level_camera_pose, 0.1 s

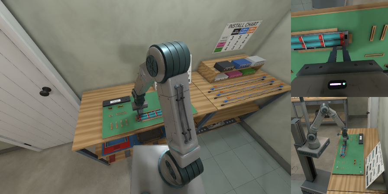R -43 654 416, 0 100 0, -96 0 -27, 18. Base. Camera 720, 0 75 66, 100 0 0
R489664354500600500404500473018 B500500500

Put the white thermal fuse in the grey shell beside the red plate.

R489664354500600500404500473000
